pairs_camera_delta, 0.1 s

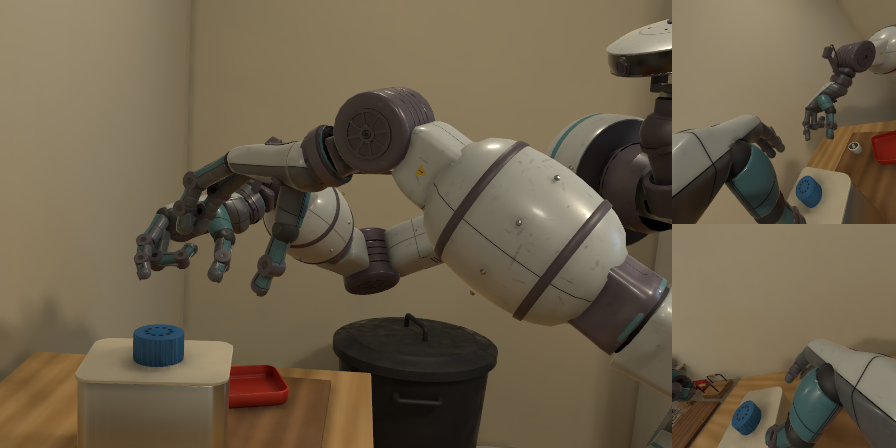R -212 62 1136, -1 67 -74, -100 -3 -2, 50, tips 22 10 153, 22 106 155, 9 55 93. L -124 28 962, -47 84 28, 69 55 -47, 100, tips 21 2 153, 30 -118 154, 6 -118 154. Camera 528, 6 -98 -19

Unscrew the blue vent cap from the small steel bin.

R: position x=-7 y=+16 z=-23 rotation rx=+0.3 ry=-1.6 rz=+0.7 grip=+1 thumb thumb_x=+0 thumb_y=+0 thumb_z=+0 index index_x=+0 index_y=+0 index_z=+0 middle middle_x=+0 middle_y=+0 middle_z=-1 | L: position x=-17 y=+11 z=+7 rotation rx=-7.4 ry=+6.7 rz=-0.1 grip=+1 thumb thumb_x=+0 thumb_y=+0 thumb_z=+0 middle middle_x=+0 middle_y=+0 middle_z=+0
